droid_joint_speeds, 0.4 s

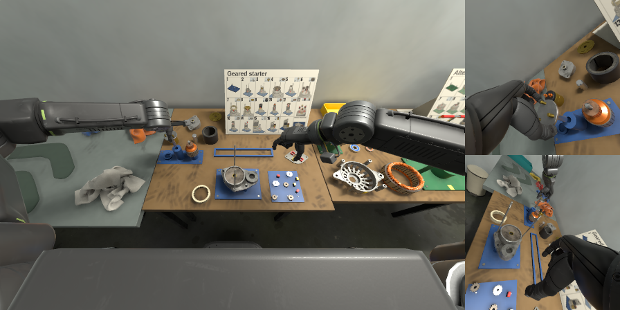R joints 86 72 -93 133 80 -49 8, 407 -168 217, 0 0 -100, 58 82 0, 41, tips 13 3 104, 13 76 105, 5 36 62, -8 34 55, -17 33 50. L joints 99 51 -117 114 47 -74 93, 527 245 165, -4 11 -99, -94 -33 0, 28, tips 12 -11 104, 13 -67 105, 5 -37 54, -8 -34 49, -18 -34 44. Torso joints 747. Base. Head 0 56. Camera 125 0 625, 56 0 -83, 0 -100 0

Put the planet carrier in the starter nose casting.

[0.13, 0.00, -0.15, 0.00, 0.01, 0.04, 0.01, 0.49, 0.000, 0.000, 0.000, 0.000, 0.000, 0.000, 0.000, 0.000, 0.000, 0.000, 0.000, 0.000, 0.000, 0.000, 0.000, 0.17, 0.09, -0.01, 0.27, 0.03, 0.22, -0.42, 0.83, 0.000, 0.000, 0.000, 0.000, 0.000, 0.000, 0.000, -0.003, -0.004, 0.000, 0.000, 0.000, 0.000, 0.000, 0.000, 0.001, 0.000, 0.000, 0.000, 0.00, 0.00]
